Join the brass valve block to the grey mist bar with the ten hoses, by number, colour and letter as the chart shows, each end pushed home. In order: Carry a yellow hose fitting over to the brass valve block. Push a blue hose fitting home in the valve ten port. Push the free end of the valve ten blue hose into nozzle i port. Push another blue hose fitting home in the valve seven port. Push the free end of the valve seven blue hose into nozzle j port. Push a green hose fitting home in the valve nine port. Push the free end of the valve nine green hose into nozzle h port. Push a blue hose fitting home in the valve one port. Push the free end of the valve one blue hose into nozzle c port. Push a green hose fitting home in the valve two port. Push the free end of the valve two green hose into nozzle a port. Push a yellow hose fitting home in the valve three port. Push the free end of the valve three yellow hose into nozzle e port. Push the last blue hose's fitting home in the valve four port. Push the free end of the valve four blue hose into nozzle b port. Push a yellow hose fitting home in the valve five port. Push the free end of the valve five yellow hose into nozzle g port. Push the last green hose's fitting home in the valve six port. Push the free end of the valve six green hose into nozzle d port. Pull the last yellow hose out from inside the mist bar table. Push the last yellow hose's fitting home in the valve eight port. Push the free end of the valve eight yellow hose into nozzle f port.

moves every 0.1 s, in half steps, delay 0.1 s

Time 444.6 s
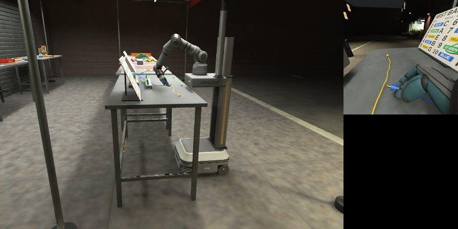C518 R491591722567571477468500405003t513528604i513550606m506537557e506499730

hold
R493490503t501509497i502491497m500501498
R489474506t501510497
R485438518505500509500m500501498
R487404532509502518500
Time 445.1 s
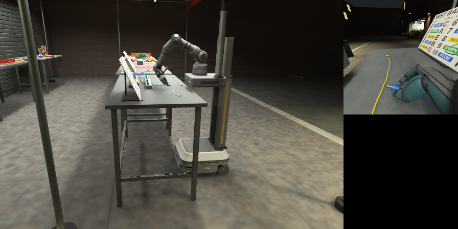C518 R491590722567571477468500405003t513528604i514550606m506537554e507499730

R490388541515504533500
R492390543521506546500t502512496i501488496e602390505
R478408537526508554500t502514495i502487495
R460422526530508559500t502516494i502485494
